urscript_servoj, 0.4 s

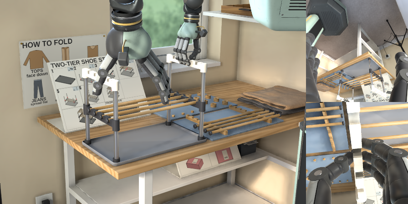R joints 50 106 -74 133 -62 -8 82, 279 -451 304, 6 4 -100, 82 57 8, 8, tips 0 -12 144, 23 13 146, 0 13 146, -23 13 146. L joints 126 68 -132 108 -71 23 -60, 461 361 405, -4 -26 -96, 99 -14 0, 126, tips 0 76 145, 23 -74 147, 0 -74 147, -23 -74 147. Torso joints 927. Base. Camera 419 1316 666, 0 -96 -29, -100 0 1
servoj([0.8792, 1.8413, -1.2984, 2.3286, -1.0805, -0.1348, 1.4318]) # right
rq_move(239) # right
set_thumb([0.000, -0.012, 0.144]) # right
set_index([0.023, 0.013, 0.146]) # right
set_middle([0.000, 0.013, 0.146]) # right
set_ring([-0.023, 0.013, 0.146]) # right
servoj([2.1994, 1.1843, -2.2962, 1.8869, -1.2409, 0.4036, -1.0413]) # left
rq_move(0) # left
set_thumb([0.000, 0.076, 0.145]) # left
set_index([0.023, -0.074, 0.147]) # left
set_middle([0.000, -0.074, 0.147]) # left
set_ring([-0.023, -0.074, 0.147]) # left
set_torso([0.927])
set_base([0.000, 0.000, 0.0000])

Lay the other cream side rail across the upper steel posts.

servoj([0.8581, 1.8238, -1.3283, 2.3087, -1.0402, -0.1633, 1.4136]) # right
rq_move(255) # right
set_thumb([0.000, 0.015, 0.129]) # right
set_index([0.023, -0.006, 0.138]) # right
set_middle([0.000, -0.004, 0.139]) # right
set_ring([-0.023, -0.006, 0.138]) # right
set_base([0.000, 0.000, 0.0003])
